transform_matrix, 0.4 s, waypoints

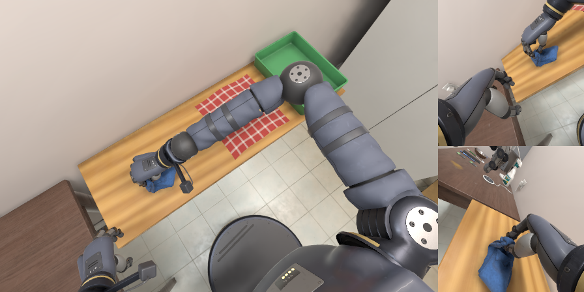R 541 87 64, 12 26 -96, 41 87 29, 1, tips 14 33 125, 24 49 125, 9 50 127, -10 42 57, -22 41 52. L 411 220 151, -1 0 -100, -99 13 1, 50, tips 15 -14 124, 24 -79 126, 6 -79 125, -10 -40 66, -21 -40 59. Base. Camera 283 5 751, 26 -23 -94, -68 -73 -1
right matrix: -0.906 0.406 0.121 0.541 0.423 0.868 0.260 0.087 0.001 0.287 -0.958 0.064; gripper: 0.001; thumb: 0.014 0.033 0.125; index: 0.024 0.049 0.125; middle: 0.009 0.050 0.127; ring: -0.010 0.042 0.057; little: -0.022 0.041 0.052
left matrix: -0.127 -0.992 -0.006 0.411 -0.992 0.127 -0.001 0.220 0.002 0.006 -1.000 0.151; gripper: 0.050; thumb: 0.015 -0.014 0.124; index: 0.024 -0.079 0.126; middle: 0.006 -0.079 0.125; ring: -0.010 -0.040 0.066; little: -0.021 -0.040 0.059
base: 0.000 0.000 0.000

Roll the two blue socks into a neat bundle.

right matrix: -0.852 0.473 0.225 0.528 0.524 0.768 0.368 0.048 0.001 0.431 -0.902 0.053; gripper: 0.000; thumb: 0.017 0.055 0.117; index: 0.021 0.042 0.122; middle: 0.005 0.038 0.121; ring: -0.010 0.043 0.056; little: -0.021 0.041 0.051
left matrix: -0.127 -0.992 -0.004 0.412 -0.992 0.127 0.002 0.219 -0.001 0.005 -1.000 0.153; middle: 0.006 -0.080 0.125
